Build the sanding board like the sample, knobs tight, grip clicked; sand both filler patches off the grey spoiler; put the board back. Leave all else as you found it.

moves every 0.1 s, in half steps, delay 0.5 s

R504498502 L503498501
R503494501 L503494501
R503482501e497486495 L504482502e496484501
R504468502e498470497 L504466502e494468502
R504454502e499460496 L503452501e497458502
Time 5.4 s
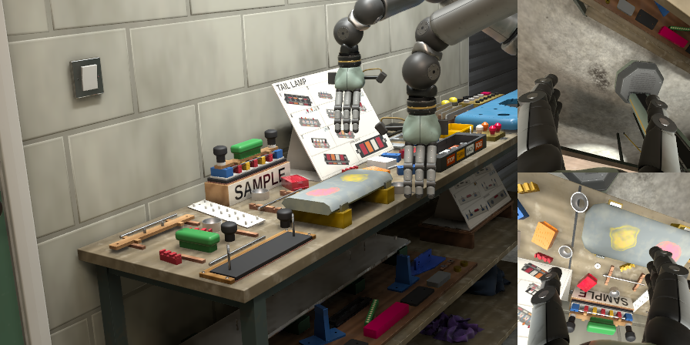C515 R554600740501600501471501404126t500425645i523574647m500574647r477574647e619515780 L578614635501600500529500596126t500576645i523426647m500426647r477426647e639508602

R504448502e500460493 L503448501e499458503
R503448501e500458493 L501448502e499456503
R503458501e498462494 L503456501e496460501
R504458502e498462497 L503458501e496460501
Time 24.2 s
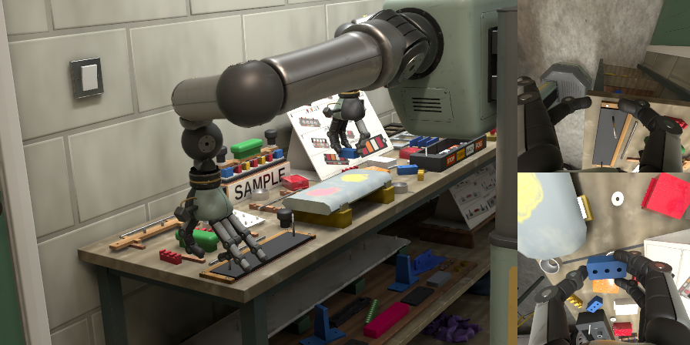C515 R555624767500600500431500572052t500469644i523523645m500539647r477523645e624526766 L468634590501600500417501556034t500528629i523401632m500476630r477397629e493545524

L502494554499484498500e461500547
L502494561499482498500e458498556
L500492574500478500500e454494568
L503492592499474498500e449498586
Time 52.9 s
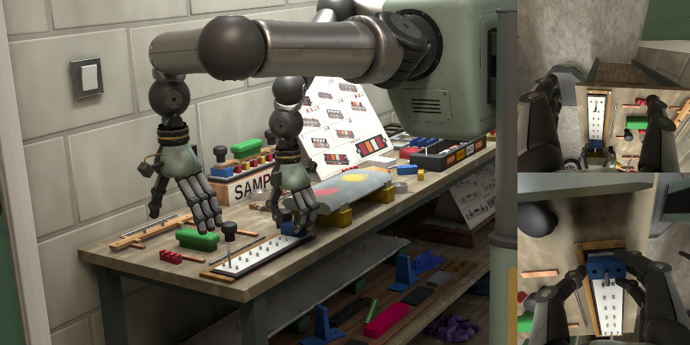C515 R509641660501600499580498440056t500466646i523524645m500540647r477525646e545525710 L454613594500600500422500563126t500576645i523426647m500426647r477425646e488528530

R503480501m500498500 L503522599498488497500t500492500i500511500m500510500r500510500
R505468504i500502500 L503522599498488497500t500494499i500511499m500510499r500511500
R511460510500498500500m500497500 L504522598499488498500t500494499i500511499m500510499r500512500e466484606
R519454521m500497500 L503520599499488498500t500493500i500511500m500510500r500512500e472492607
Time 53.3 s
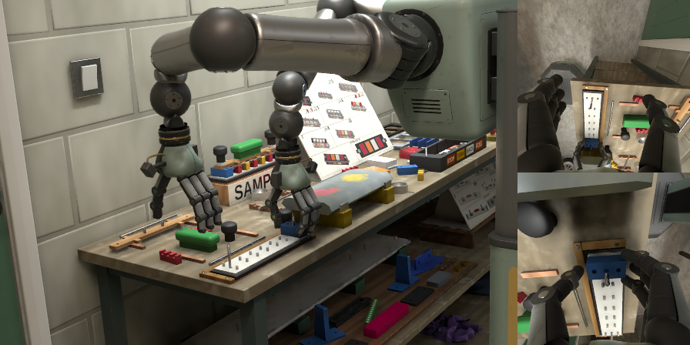C515 R509642660501600499580498440072t500459646i523536646m500548647r477537647e545525710 L454614601501600500421501561117t500569645i523434647m500434647r477434647e485525535

R535456542m500497500 L502520602499486498500t500492500i500506500m500505500r500505500e477504604
R548462562m500497500 L504522600499486498500t500491500i500506500m500505500r500505500e484510606
R557470575m500497500 L503522599499488498500t500491500m500505500r500503500e490516602
R564476583m500497500 L501520600499488498500t500497500i500501500m500501500r500501500e496522603
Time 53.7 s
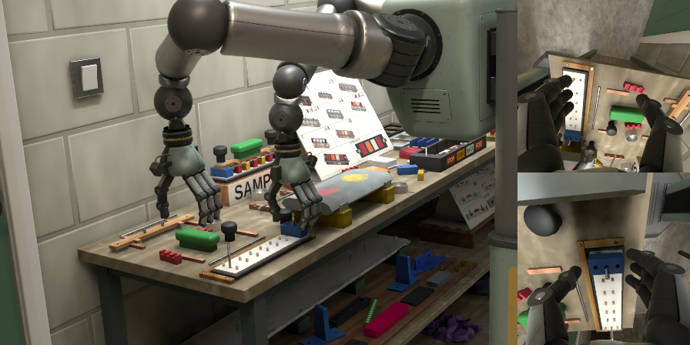C515 R510637661501600499580498440074t500456645i523541646m500548647r477541647e546522711 L454620623503600498415504553095t500559645i523447647m500447647r477447647e475520556

R565480584501500502500 L501522600501488497500t500498500i500503500m500503500r500503500e502524606
R565484584 L501520597502488499500t500500499i500501500r500501500
R565484584 L503518589500488500500t500496499
R566484586e579480558 L502516575499490498500t500495500
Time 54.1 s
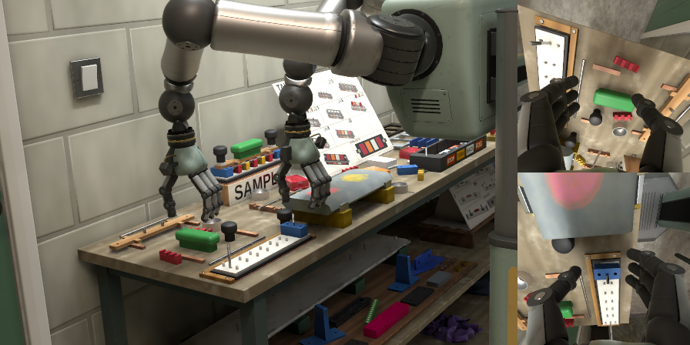C515 R517628671501600499580498440071t500456645i523542646m500545647r477542647e552514720 L454625644505600497411506544080t500551645i523456646m500454646r477455647e470520579

R565484584502500499500 L501512557500494500500t500496500i500502500m500502500r500502500
R565484584 L501506535500496500500t500499500i500500501m500501500r500501500
R562484584e599508560 L502500513t500499500r500501500
R562484584e606526560 Lt500499500i500499500
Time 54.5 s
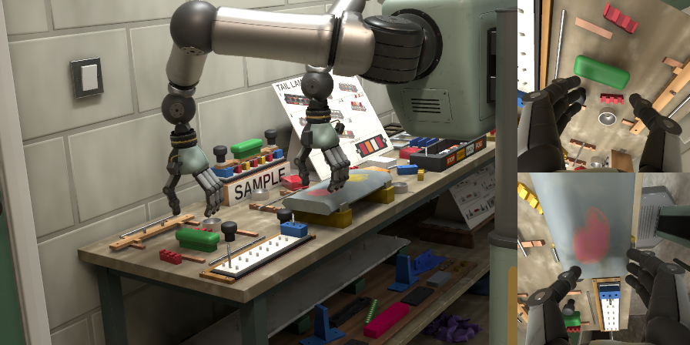C515 R530625690500600499580499440068t500456645i523542646m500542647r477542647e566509736 L454631666507600498407508536074t500549645i523458646m500457646r477458647e470524600

R564484583e612534554
R565484584e614534543
R563486585503500501500e615536533
R563486585
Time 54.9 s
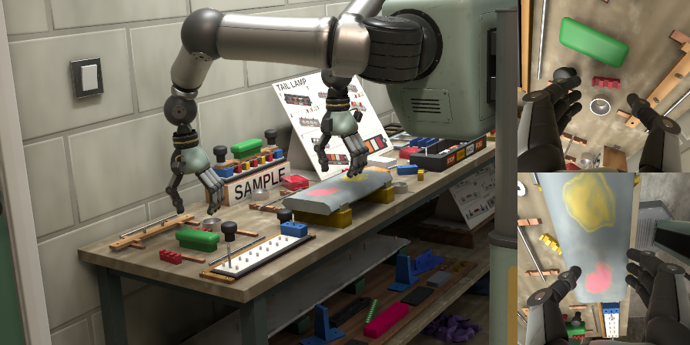C515 R544621709500600499580499440068t500456645i523542646m500542647r477542647e585505749 L454633677509600497406509531069t500545645i523458647m500458647r477458647e473528614

R563484585
R561484582
R561484582
R561484579
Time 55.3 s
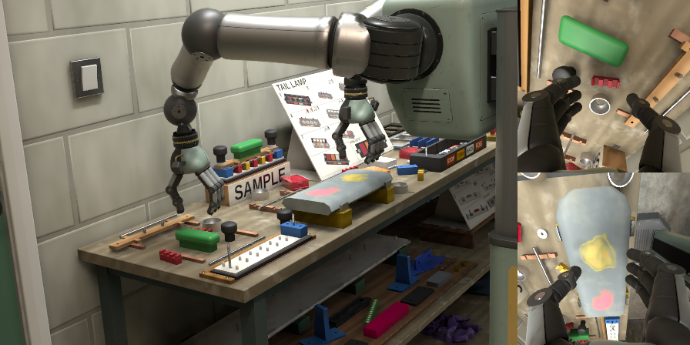C515 R557618727500600499580499440068t500456645i523542646m500542647r477542647e610511761 L454633677508600497406509532069t500544645i523458647m500458646r477458647e473528615

R555484574503500498500e563518490
R546486563e544512490
R534490545e529510493
R522494526e517506496
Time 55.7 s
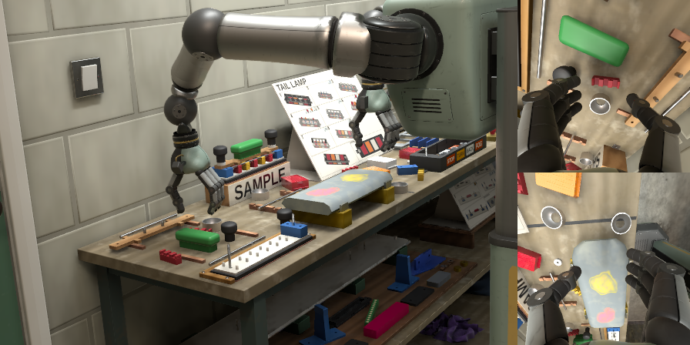C515 R570615746500600499580500440068t500456645i523542646m500542647r477542647e635517764 L454633677508600497406509532069t500544645i523458647m500458646r477458647e473528615

R510496512
hold
hold
hold
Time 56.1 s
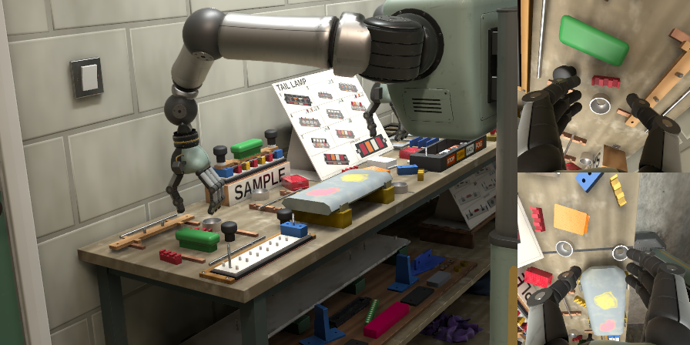C515 R581612762500600500580500440068t500456645i523542646m500542647r477542647e651523761 L454633677508600497406509532069t500544645i523458647m500458646r477458647e473528615

hold
hold
R498498494
R497496492 L501500494
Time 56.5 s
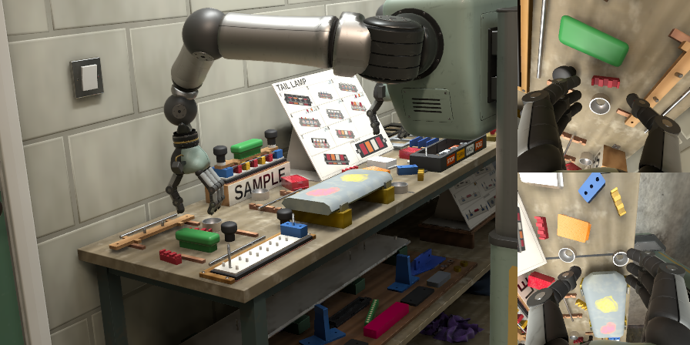C515 R583612764501600500580500440068t500456645i523542646m500542647r477542647e654524761 L454633677508600497406509532069t500544645i523458647m500458646r477458647e473528615

hold
hold
hold
hold
hold
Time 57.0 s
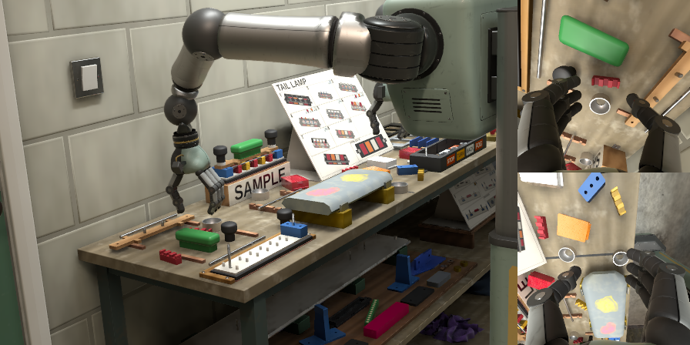C515 R583612764501600500580500440068t500456645i523542646m500542647r477542647e654524761 L454633677508600497406509532069t500544645i523458647m500458647r477458647e473528615

L501498497
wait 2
L499520498
L498542501500502500500
L498552501
L497546499503502501500t500498500i500502500m500502500r500502500
L501538497t500495500i500505500m500505500r500505500
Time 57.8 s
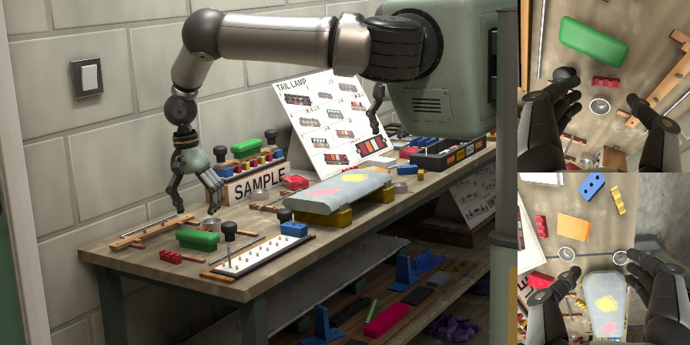C515 R583612764501600500580500440068t500456645i523542646m500542647r477542647e654523761 L454633677508600497406509532069t500544645i523458647m500458647r477458647e473528614

L499528496t500491500i500509500m500509500r500509500
L501514497t500489500i500511500m500511500r500511500
L501504497500502500500t500488500i500512500m500511500r500511500
L502498499500500500500t500498500i500499500m500501500r500500499
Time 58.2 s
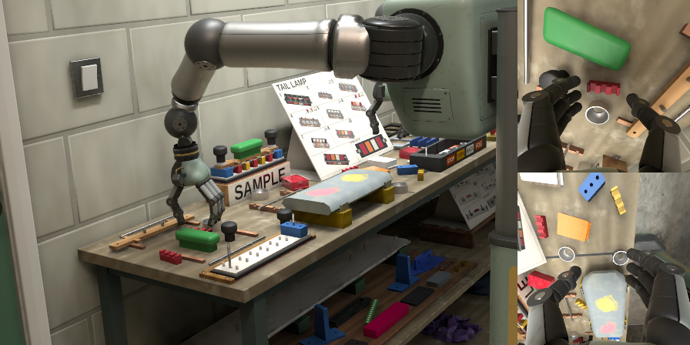C515 R583612764501600500580500440068t500456645i523542646m500542647r477542647e654523761 L454642678509600497406509533068t500544645i523458647m500458647r477458647e474533617

Lt500493498i500500499m500505499r500500499
Lt500487497i500501499m500509498r500502499
L499500496t500486497i500504499m500510498
Lt500484497i500507499m500515498r500507499
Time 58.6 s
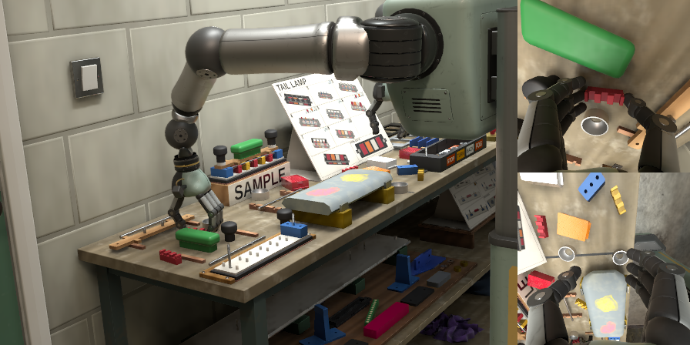C515 R583612764501600500580500440068t500456645i523542646m500542647r477542647e654523761 L454647678508600498406509533055t500537645i523467647m500465647r477468647e474537618

Li500506499m500517497r500506499
L502494496i500505499m500519497r500505499
L502478496t500486497i500504500m500520497r500504500
L504458495
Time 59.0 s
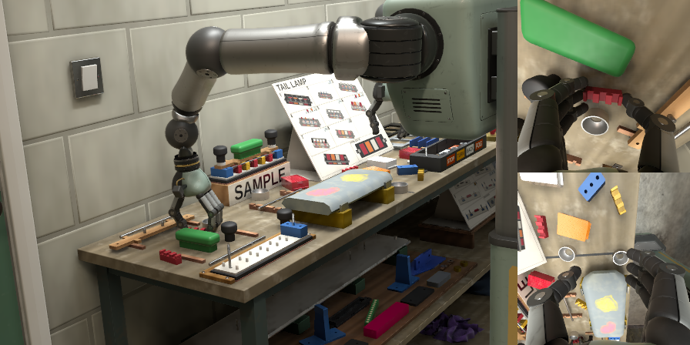C515 R583612764501600500580500440068t500456645i523542646m500542647r477542647e654523761 L454647678508600498406509533054t500534644i523469646m500463647r477470646e474537618

L512444485500502500500
L522440476500506500500
L534448461500508500500
L546460450500510500500
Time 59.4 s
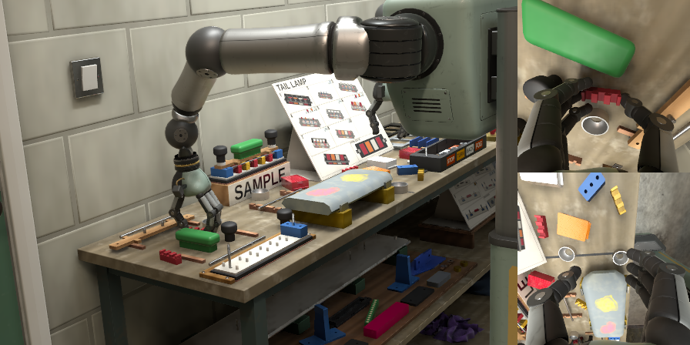C515 R583612764501600500580500440068t500456645i523542646m500542647r477542647e654523761 L454645677508600498406509533053t500532644i523476645m500462647r477477645e473536617

L558474438499512498500e489472440
L566484428499514498500e491478434
L573492421499516498500e492486433
L576498419500516500500e494494432
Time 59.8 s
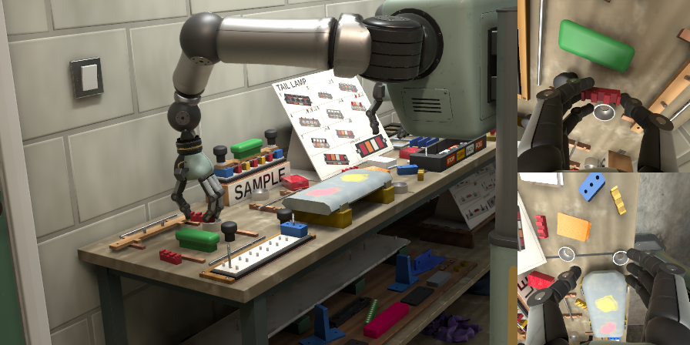C515 R583612764501600500580500440068t500456645i523542646m500542647r477542647e654523761 L457635674508600497407508536053t500532644i523478645m500461647r477479645e472530612

L576504419500516500500e496496436
L571506422499516498500
L562508433499514498500
L549512447499512498500
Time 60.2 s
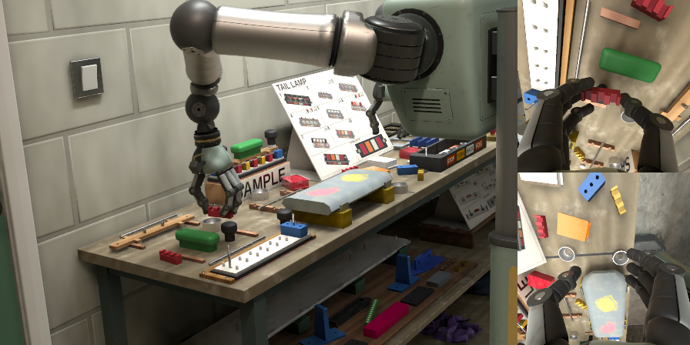C515 R583612764501600500580500440068t500456645i523542646m500542647r477542647e654523761 L471630659507600496411508546053t500532644i523478645m500461647r477479645e469523594

L537518461499508498500
L524520475499504498500
L512520485
L505518492500502500500
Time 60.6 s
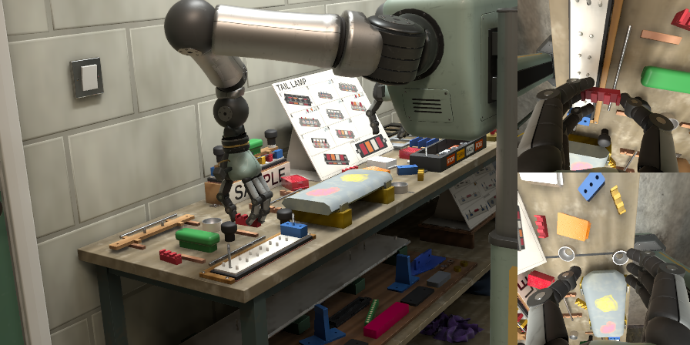C515 R583611764501600500580500440068t500456645i523542646m500542647r477542647e654523761 L485631644507600496417508555053t500532644i523478645m500461647r477479645e469523584

L502512496
hold
hold
hold
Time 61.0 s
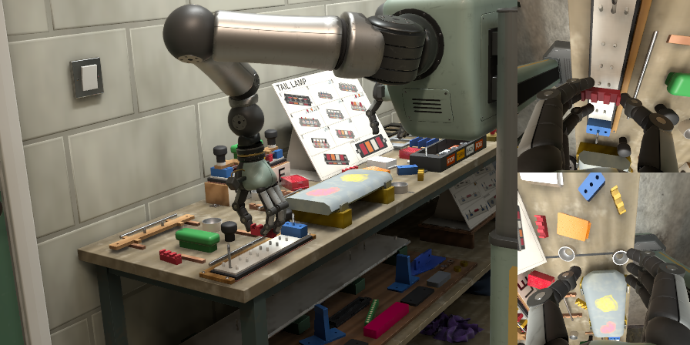C515 R583612764501600500580500440068t500456645i523542646m500542647r477542647e653523761 L492635637507600495420509559053t500532644i523478645m500461647r477479645e469526578

hold
hold
L500498500
hold
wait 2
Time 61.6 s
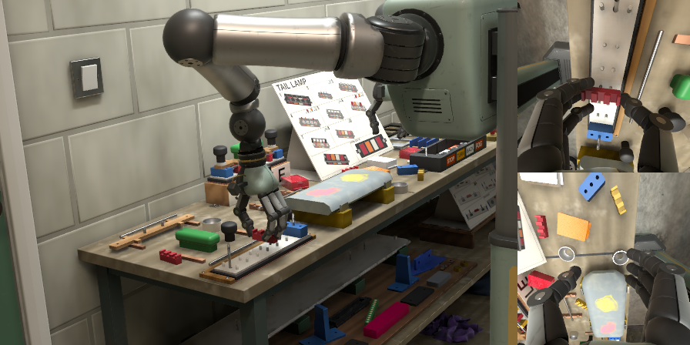C515 R583612764501600500580500440068t500456645i523542646m500542647r477542647e653523761 L492637637507600495420509559053t500532644i523478645m500461647r477479645e469527579

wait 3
L501500497
L499504498t500488498m500521496
L499506498501502497500
L500506500499504496500
L500506500
L497506499499502498500t500488497i500499500m500520496r500499500
L497508499499502498500t500489498m500519497
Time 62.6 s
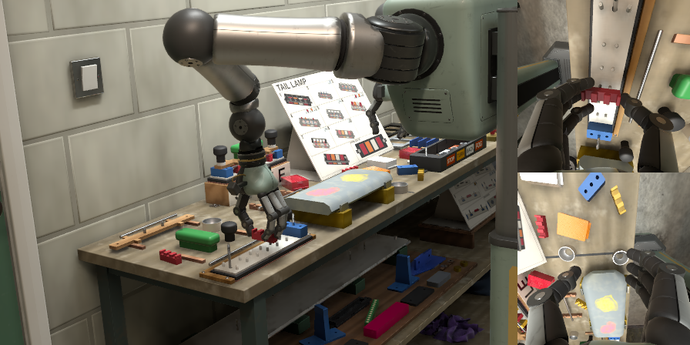C515 R583612764501600500580500440068t500456645i523542646m500542647r477542647e653523761 L492637637507600495420509560053t500532644i523478645m500461647r477479645e468527579

L500508500499502498500
L500506500
L499506498
L501508497t500486497i500501500m500521497r500501500
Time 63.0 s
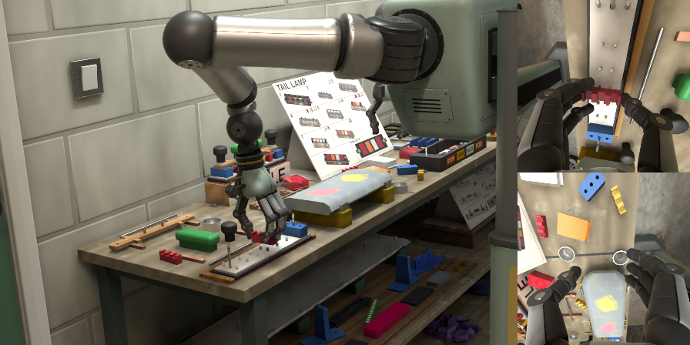C515 R583612764501600500580500440068t500456645i523542646m500542647r477542647e653523761 L491638637509599494421511561053t500532645i523478645m500462647r477479645e468528580

L501510497
L501510497
L501508497
L502506499t500488497m500517497e499498506
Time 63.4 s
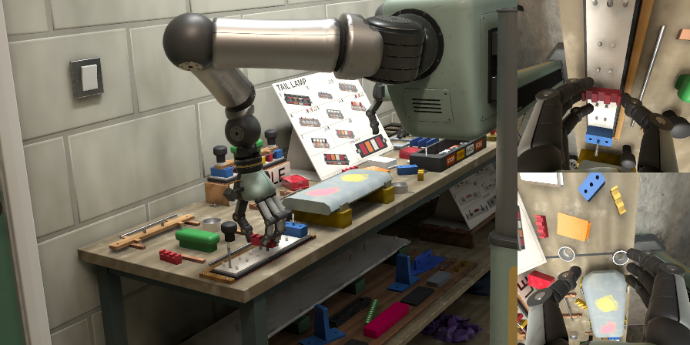C515 R583612764501600500580500440068t500456645i523542646m500542647r477542647e653523761 L491640638510599493422512562053t500532645i523477645m500462647r477478645e468529581

hold
L501498497t500490498i500499500m500517497r500499500
Lt500491498m500518497
Lm500519497
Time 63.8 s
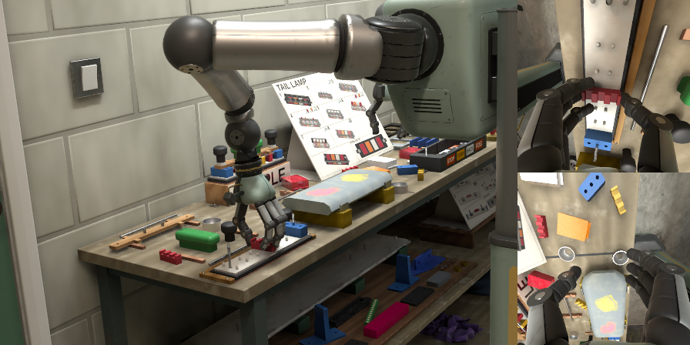C515 R583612764501600500580500440068t500456645i523542646m500542647r477542647e653523761 L491642637510599493422512562053t500532645i523478645m500462647r477478645e468530581

Lm500520496
hold
hold
Ri500501500r500501500 Lt500488497i500501500m500521496r500501500
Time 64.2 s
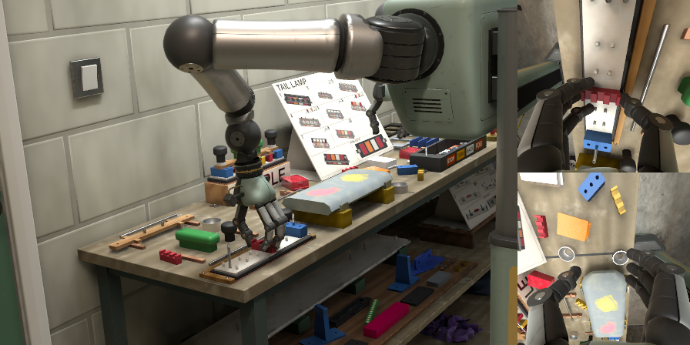C515 R583612764501600500580500440068t500456645i523542646m500542647r477542647e653523761 L491643637510599493422512562053t500531645i523478645m500461647r477478645e468530581

Rt500495502i500508501m500504501r500509501
Rt500485503i500526500m500515502r500526500
Rt500475502i500548490m500525501r500541494
Rt500473499i500543488m500526499r500544487
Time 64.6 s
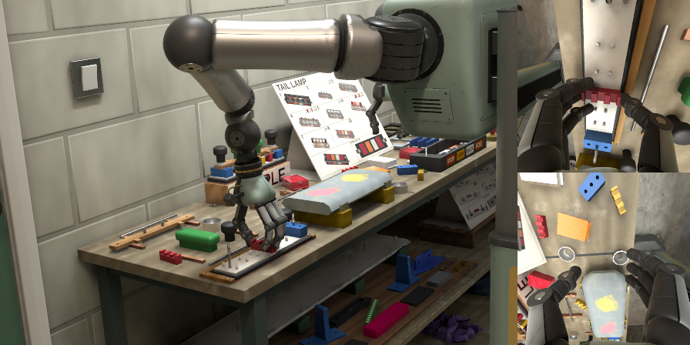C515 R583612764501600500580500440068t500456645i523542646m500542647r477542647e653523761 L491643637510599493422512562053t500532645i523477645m500462647r477478645e468530581

Ri500532486m500518498r500532486
Rt500489497i500519488r500520488
Rr500512491
Rt500498499i500506495
Rt500501500m500499500 Lt500491499m500516498
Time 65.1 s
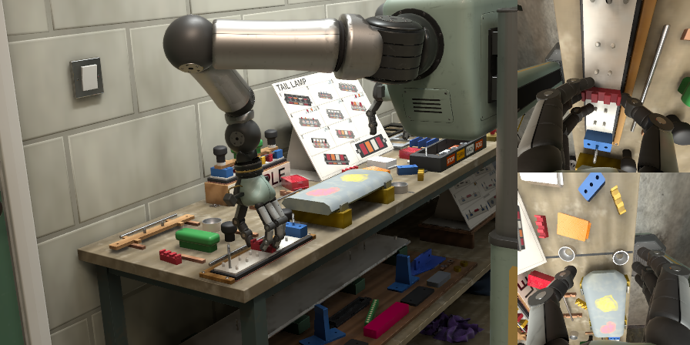C515 R583612764501600500580500440094t500444648i523566647m500556649r477565647e653523761 L491643637510599493422512562053t500532645i523478645m500462647r477479645e468530581

R498500504498508501500t500505500m500495500 Lt500497500m500505500
R495504510497516502500t500508500m500492500 Lt500501500m500499500
R489510517495524503500t500510500m500490500 Li500499500r500499500
R485512522493532504500t500510499m500490499 L502500499500502500500t500501500i500498500r500498500
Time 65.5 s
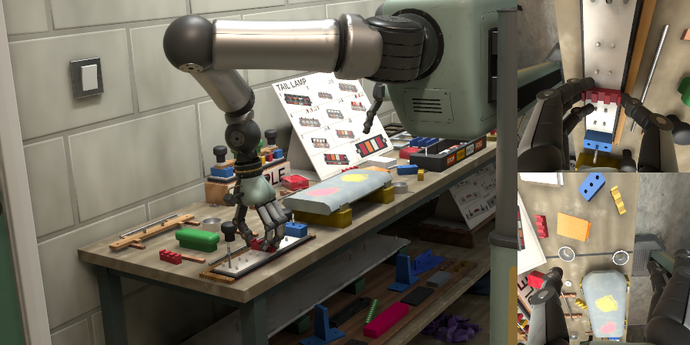C515 R583612764501600500580500440126t500425645i523601631m500574647r477600631e653523761 L491643637510599493422512562053t500532645i523478645m500462647r477479645e468530581

R485512524493536504500t500509499m500490499 Lt500501500m500499500
R486512526494538506500t500507499m500490499 Lt500503500i500496500m500498500r500496500
R486514526493538507500t500506500m500490500 L501500497t500508500i500490501m500494500r500490501
R486514526493536507500t500506500m500489500 Lt500510500i500484501m500491499r500483501
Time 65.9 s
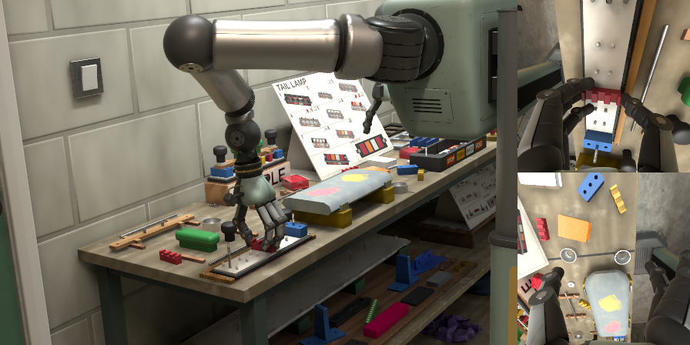C515 R582612765500600499577499436121t500430645i523602629m500569647r477602629e653524761 L491643637510599493422512562055t500533645i523478645m500461647r477479645e468530581

R485512524495536508500t500507500m500489500 Lt500508500i500485501m500493499r500485501
R485512524495538508500t500508500m500495500 L501496497m500497500r500489501
R485512524495536508500t500509500m500496500 L501484497t500502500m500501500
R485514524497536509500t500509500 L501470497m500502500
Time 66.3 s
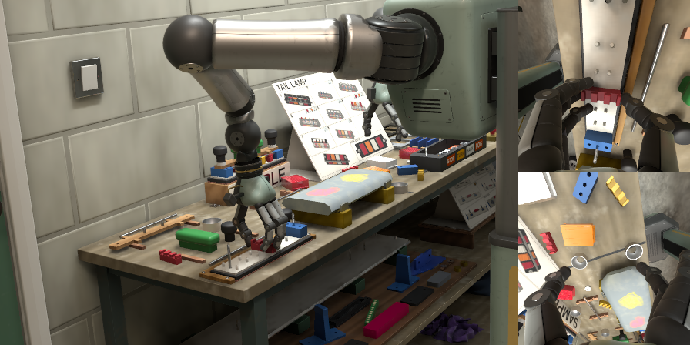C515 R578616771495600494555498416095t500441645i523602629m500554646r477602629e652525762 L491643638510599493423512562059t500535645i523475645m500458647r477476645e468530582

R485512524498536508500t500499500i500500501m500495500 L496460493m500503500r500499500
R488512525498538508500t500503500i500497503m500486499r500497503e501524502 L489452483m500503500
R485512524499538510500t500499500i500500501m500499500r500501500 L475446466502500503500m500503500
R486514523499538510500t500504500 L459444448503500505500m500503500
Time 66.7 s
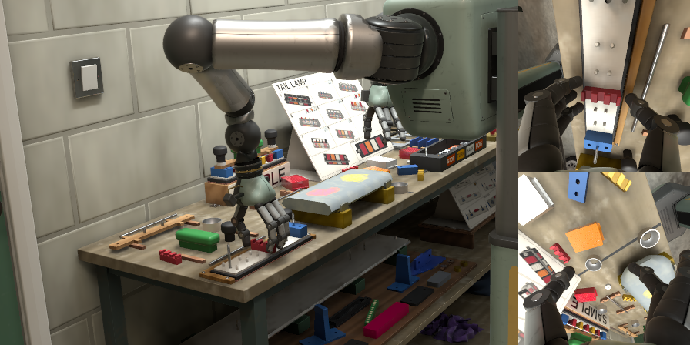C515 R575619776489599492533496406079t500447645i523602629m500544646r477602629e652527762 L491643637510599493423512562074t500543645i523460646m500451647r477460646e468530582

R485510524499538510500t500501500m500504501 L448448436505500504500m500503500
R484510523499536510500t500504500m500504500 L441452429505500504500
R484512523502536511500 L437456426504500507500
R485514524502538511500m500502500r500502498 L438458428504500507500
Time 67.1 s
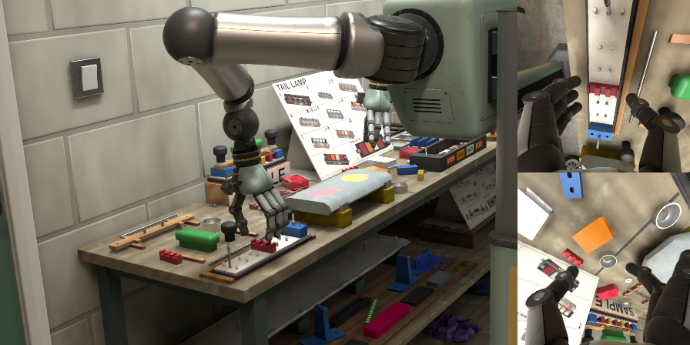C515 R571622782481598494506495400070t500451645i523603629m500539646r477602630e652530762 L490635636510599493423512562072t500543645i523459646m500454647r477458647e469526577

R486514523502538511500 L443462432504500507500
R485514524502538511500 L448466439503500508500e532508439
R485514524504538509500 L459474453e521506460
R485512524504536509500 L474482467499500503500e514504477
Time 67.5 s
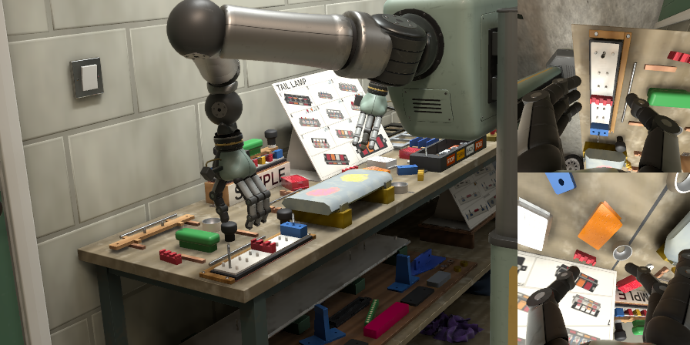C515 R567625788473596499478493403069t500454645i523602629m500540647r477601630e653533762 L479623623506600497422507563069t500543645i523459646m500457647r477458647e474522557

R484512523503534508500 L486492483e505502492
R486510519503530508500 L497496495501500502500e501498502
R490508514504524507500
R494504509503516505500
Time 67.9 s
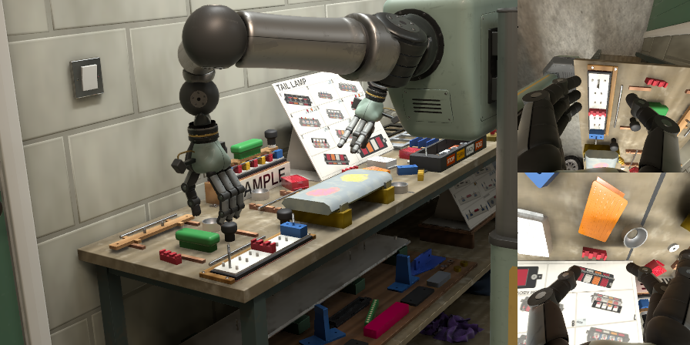C515 R563629794468594509452492413068t500456645i523602629m500542647r477601631e653535762 L466615609502600500422501563069t500543645i523459646m500457647r477458647e482525539

R499500503501508502500
hold
hold
hold
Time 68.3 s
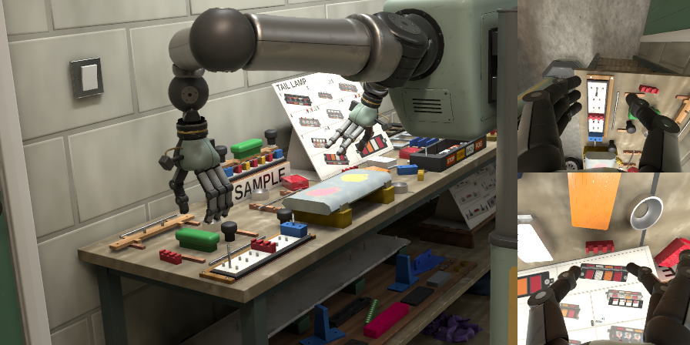C515 R560632799466592520432490427068t500456645i523602629m500542647r477601631e651536763 L462613604500600500422500563069t500543645i523459646m500457647r477458647e484526536

hold
R502498499
R503498501
hold
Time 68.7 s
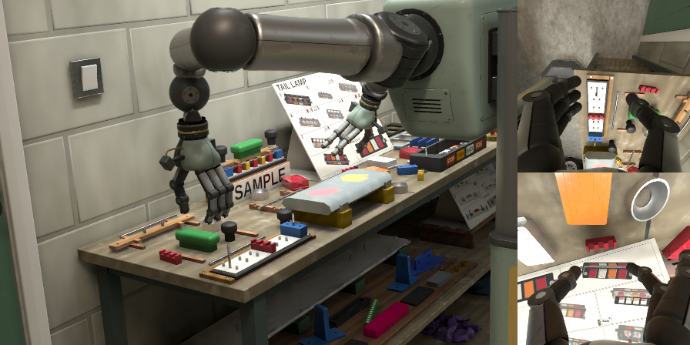C515 R559632800466591524426490433068t500456645i523602629m500542647r477601631e650537763 L462613604500600501422500563069t500543645i523459646m500457647r477458647e484526536

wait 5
R499520496
R498542494
R501550494
R501546497t500501500m500498500r500502498
R501538497t500505500m500495500
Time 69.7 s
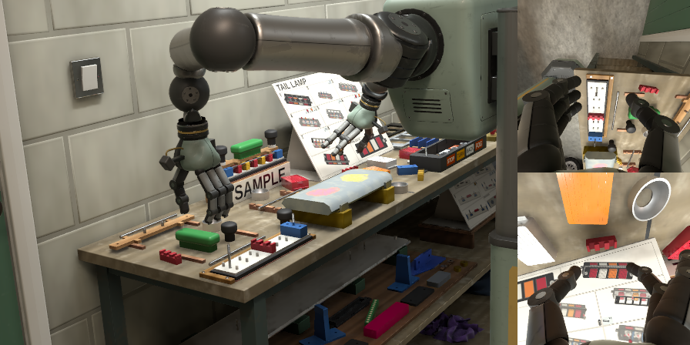C515 R559632801466591524427490433068t500456645i523602629m500542647r477601631e650537763 L462613604500600501422500563069t500543645i523459646m500457647r477458647e484526536

R501526497t500508500m500491500e486504504
R503512498t500511500m500490500r500502498e492498503
Rt500504499i500499501m500494499
Rt500509498i500496504m500486497r500499501
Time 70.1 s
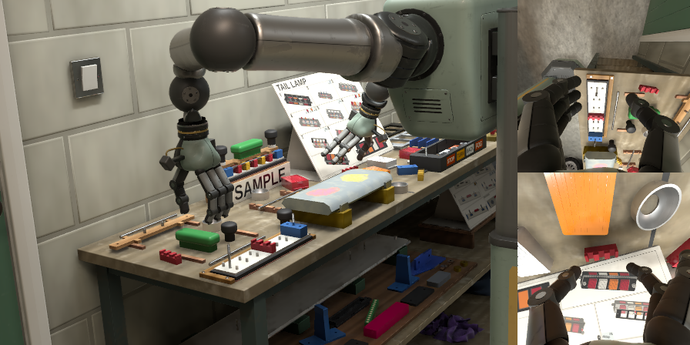C515 R559640800466591524427490433068t500456645i523602629m500542647r477601631e648539764 L462613604500600501422500563069t500543645i523459646m500457647r477458647e484526536

Rt500515497i500494505m500476494r500496503
Rt500517497i500494505m500475494r500494505
Rt500518496i500494505m500475493r500493505
Ri500494505r500494505
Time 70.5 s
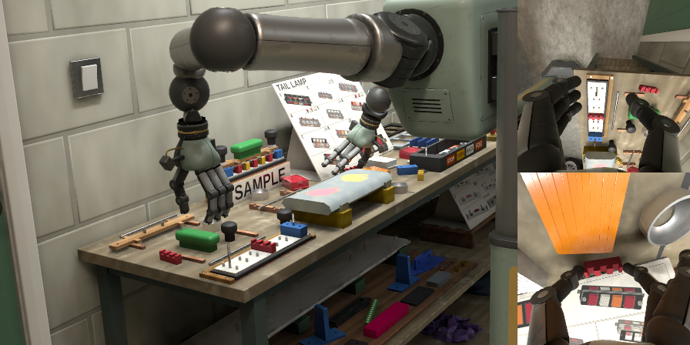C515 R559646800466591524427490433056t500462645i523602629m500535647r477600631e645540764 L462613604500600501422500563069t500543645i523459646m500457647r477458647e484526536

Ri500493505r500494504
R502496499m500475493r500494504
R501478497500498500500
R499456496i500496502r500496503
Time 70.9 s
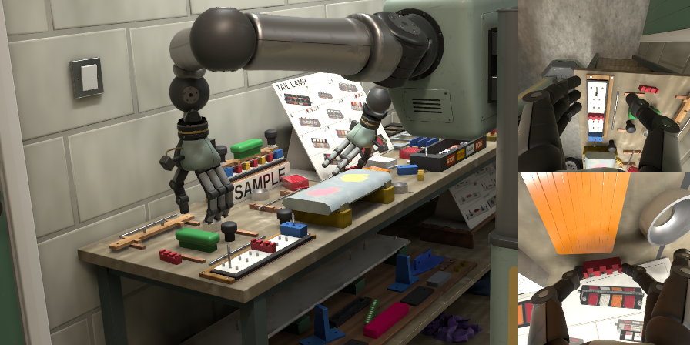C515 R559646800466591524427490433052t500463645i523597634m500533646r477597634e646540764 L462613604500600501422500563069t500543645i523459646m500457647r477458647e484526536

R497444488501496502500i500495503r500497502
R492444474500492500500
R486448457500486500500i500495503r500502499
R478454440500480500500r500502499
